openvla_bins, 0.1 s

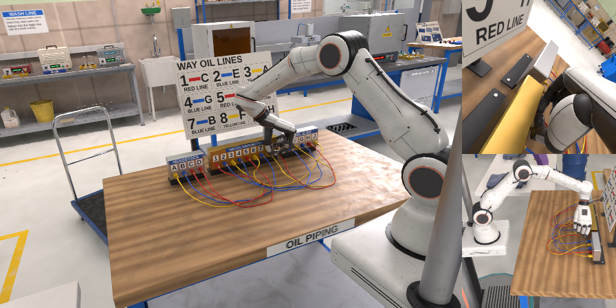R 195 6 1297, 10 94 33, 92 -21 33, 0, tips 23 56 155, 26 76 158, 9 62 92, -14 58 83, -30 58 75. Base. Camera 590, -6 -91 -41

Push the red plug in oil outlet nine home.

128 128 128 128 128 128 0 128 128 128 128 128 128 128 128 128 128 128 128 128 128 128 128 128 128
